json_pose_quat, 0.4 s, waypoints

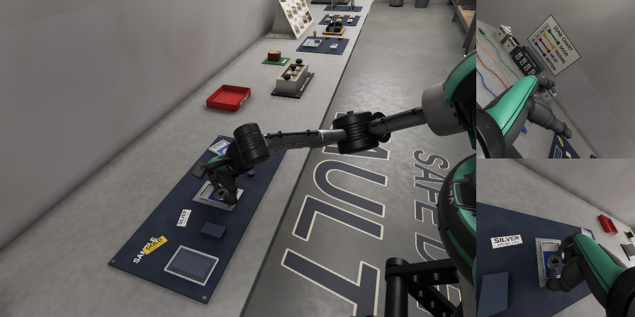R 549 -58 9, 1 1 -100, 83 -55 0, 20, tips 17 21 107, 17 69 108, 6 44 68, -10 41 60, -21 40 55. L 354 458 285, 71 -71 -1, -71 -71 3, 96, tips 15 12 123, 21 -106 124, 4 -106 125, -13 -107 122, -28 -104 102. Base. Camera 273 426 523, 35 -73 -59, -92 -40 -5
{"right": {"position": [0.549, -0.058, 0.009], "rotation": [0.001, -0.881, -0.473, -0.004], "gripper": 0.020, "thumb": [0.017, 0.021, 0.107], "index": [0.017, 0.069, 0.108], "middle": [0.006, 0.044, 0.068], "ring": [-0.010, 0.041, 0.060], "little": [-0.021, 0.040, 0.055]}, "left": {"position": [0.354, 0.458, 0.285], "rotation": [0.279, 0.661, -0.262, 0.646], "gripper": 0.096, "thumb": [0.015, 0.012, 0.123], "index": [0.021, -0.106, 0.124], "middle": [0.004, -0.106, 0.125], "ring": [-0.013, -0.107, 0.122], "little": [-0.028, -0.104, 0.102]}, "base": [0.000, 0.000, 0.000]}

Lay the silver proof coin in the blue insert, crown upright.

{"right": {"gripper": 0.022, "thumb": [0.017, 0.019, 0.107], "index": [0.017, 0.070, 0.108], "little": [-0.020, 0.040, 0.055]}, "left": {"position": [0.354, 0.458, 0.286]}, "base": [0.001, 0.000, 0.001]}
